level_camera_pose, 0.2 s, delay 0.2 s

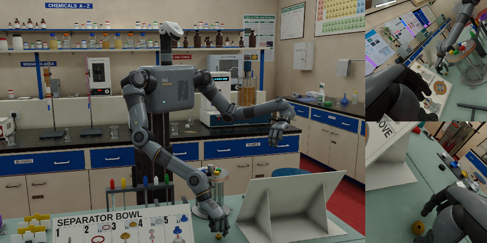R 132 695 1184, 1 100 0, 65 0 -76, 23, tips 17 19 124, 26 73 125, 6 44 75, -13 40 66. L 463 448 1595, -19 94 -29, 51 35 79, 33, tips 17 -22 123, 26 -71 124, 6 -71 124, -13 -40 67. Base. Camera 730, 0 20 98, 100 2 0
R533674546501600500565500424023t500500500i500500500m500500500r500500500 L616612649481594471551535579033t500500500i500500500m500500500r500500500 B500500500

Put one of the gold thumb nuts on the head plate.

R533678546501600500565500424023i499500500 Li500501500r500500499
